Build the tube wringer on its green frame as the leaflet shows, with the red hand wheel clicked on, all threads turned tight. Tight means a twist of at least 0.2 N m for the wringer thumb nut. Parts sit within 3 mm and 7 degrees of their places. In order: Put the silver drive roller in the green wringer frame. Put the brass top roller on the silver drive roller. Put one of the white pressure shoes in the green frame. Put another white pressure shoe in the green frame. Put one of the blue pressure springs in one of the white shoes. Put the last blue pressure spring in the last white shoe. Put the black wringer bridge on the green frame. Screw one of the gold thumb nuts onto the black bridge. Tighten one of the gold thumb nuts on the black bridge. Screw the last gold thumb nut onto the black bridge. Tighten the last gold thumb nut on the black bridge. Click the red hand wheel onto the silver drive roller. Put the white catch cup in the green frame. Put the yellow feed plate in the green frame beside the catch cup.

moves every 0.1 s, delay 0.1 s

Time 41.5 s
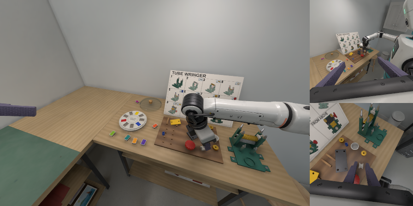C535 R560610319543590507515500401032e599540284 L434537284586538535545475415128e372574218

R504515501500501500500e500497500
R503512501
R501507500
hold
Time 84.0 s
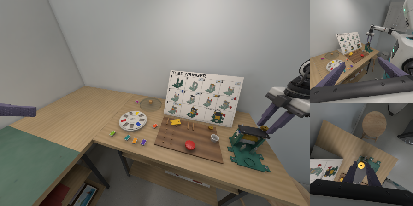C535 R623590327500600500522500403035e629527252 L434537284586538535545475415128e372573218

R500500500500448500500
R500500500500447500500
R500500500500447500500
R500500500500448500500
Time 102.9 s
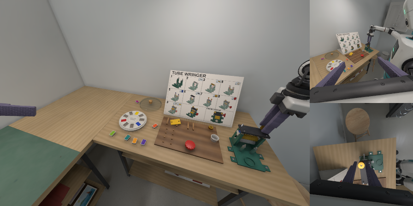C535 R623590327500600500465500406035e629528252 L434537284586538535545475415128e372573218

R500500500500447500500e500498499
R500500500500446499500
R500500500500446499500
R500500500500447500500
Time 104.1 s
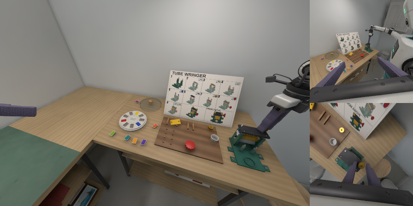C535 R623591327500600500588500548035e629529252 L434537284586538535545475415128e372574218

R500500500500447500500
R500500500500447499500
R500500500500447499500e500498499
R500500500500446500500
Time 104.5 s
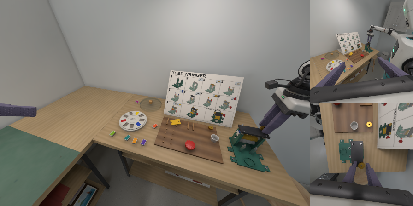C535 R624591327500600501527499596035e629530252 L434537284586538535545475415128e372573218

R500500501500446500500
R500501500500447500500
R500500500500447500500
R500500500500447500500
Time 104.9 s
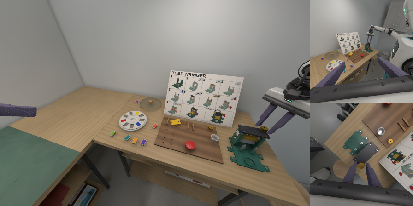C535 R623591327500600501448499586035e629531252 L434537284586538535545475415128e372574218

R500500500500447499500e499497502
R500500500500451499465
R500500500500473500500
R500501500500499500500
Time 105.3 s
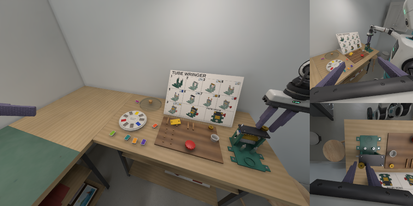C535 R623590327500600501404500529035e629530252 L434537284586538535545475415128e372573219

R500501500500526500500
R499500500500544500500
R499500500500552500500
R499500500500553500500
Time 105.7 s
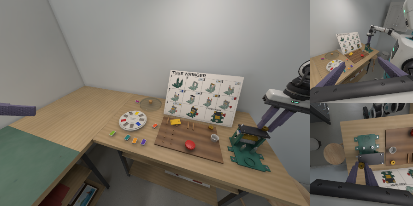C535 R624591327500600501426500568023e629530252 L434537284586538535545475415128e371573219

R499500500500553501500
R499500500500553501500e500497499
R499500500500553501500
R499500500500554501500
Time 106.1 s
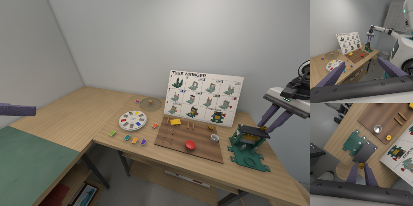C535 R624591327500600500498500600023e629530252 L434537284586538535545475415128e372573218

R499500500500554501500
R499500500500553501500
R499500500500553501500
R499500500501553500500e500495500
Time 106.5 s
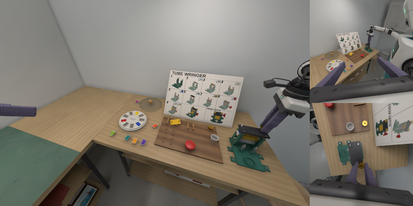C535 R624591327500600500571500570023e629530252 L434537284586538535545475415128e372574218

R499500500501553500500
R499500500500553501500
R500500500500553501500
R499500500500554500500
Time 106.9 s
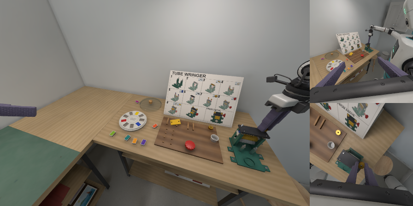C535 R624591327500600500600500498023e629529252 L434537284586538535545475415128e372574218

R499500500501554500500
R499500500501553500500
R500500500500553501500e500498499
R500499500500553501500
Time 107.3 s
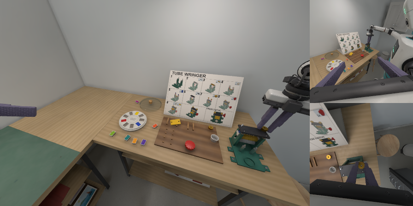C535 R623591327501600500568500426023e629529252 L434537284586538535545475415128e372574218

R500499500500553501500
R499499500500550500500
R499499500500532500500
hold
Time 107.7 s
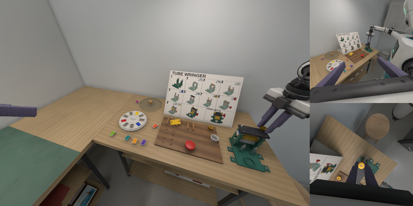C535 R623591327500600500501500400023e629529252 L434537284586538535545475415128e372574218

hold
R500499500500502500500
hold
R500499500501502500512
hold
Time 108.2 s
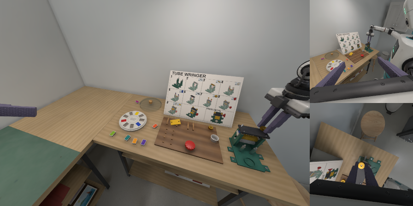C535 R623591327500600500497500400023e629529252 L434537284586538535545475415128e372574218

R500499500500501500500
R500500500
R500501500500497500500
R500501500500480500500
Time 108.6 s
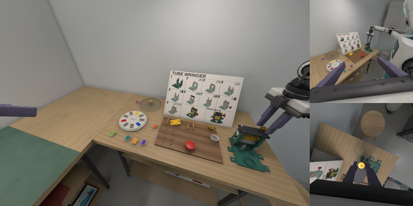C535 R623591327500600500498500400035e629529252 L434537284586538535545475415128e372574218

R500500500500462500500e500499499
R500500500500453500500
R500500500500451500500
R500500500500452500500
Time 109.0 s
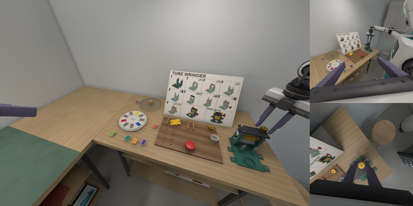C535 R623591327500600500559500419035e629529252 L434537284586538535545475415128e372574218

R500500500500452500500
R501500500500451499500e500498499
R501500500500451499500
R500500500500452500500
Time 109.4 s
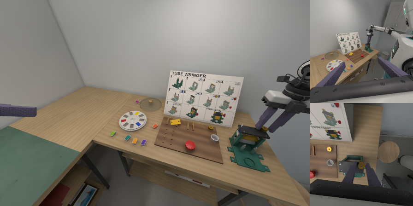C535 R624591327501600500598500480035e629529252 L434537284586538535545475415128e372574218

R499500500500452500500
R500500500500452500500
R500499500500455500500
R500492500500472500500
